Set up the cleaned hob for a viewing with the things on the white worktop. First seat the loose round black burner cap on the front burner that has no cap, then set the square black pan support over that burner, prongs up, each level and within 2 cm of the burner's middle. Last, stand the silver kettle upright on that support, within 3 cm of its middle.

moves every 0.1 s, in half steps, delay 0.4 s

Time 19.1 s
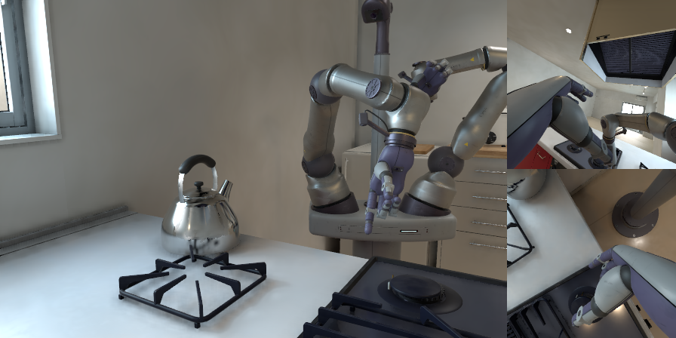C510 R564559448472555421495581558068t517491637i528611638m506540606r489535599 L618492542431527433461564567106t517512636i528385637m506384638r482384634

R447504495509490508500t500513501i499488500
R421502492511488512500i499490500
R405504489514484514500i499491499
R395506488516482516500i499489500
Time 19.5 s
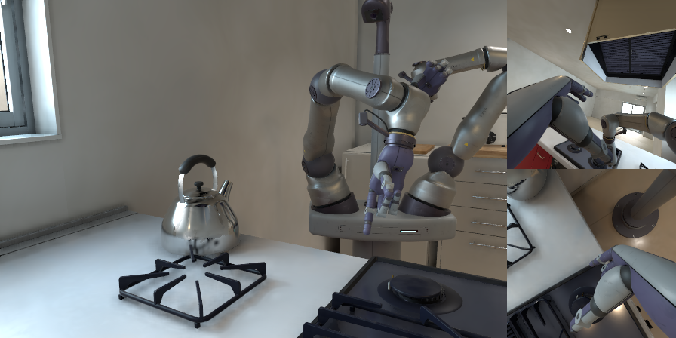C510 R563560448472555422494580559069t517489636i528612638m505536599r489531589 L618492542431527433461564567106t517512636i528385637m505384638r482384634

R397506490514484517500t499503498i499489500
R395504488514484517500t500509499i499488500
R395504488514484517500t500511500i499488500
R398506488514484517500t500512500i499488500
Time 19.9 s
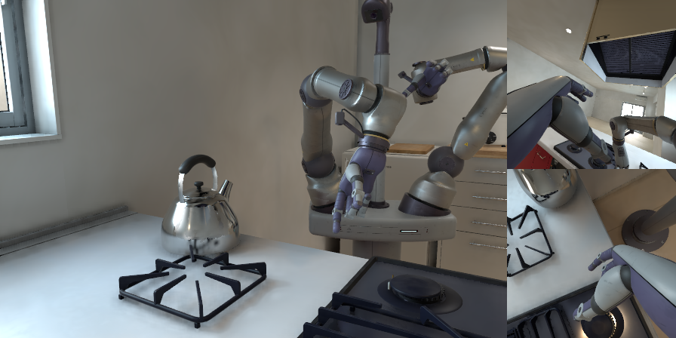C510 R545561446475560424480573565049t517502638i527598638m506536599r489531588 L618492542431527433461564567106t517512636i528385637m506384638r482384634

R398506488514484517500t500511500i499488500
R400506489516484516500t500510500i499487500
R395506488516482516500t500509500i500494500
R400510489514484517500t500510500i500494500
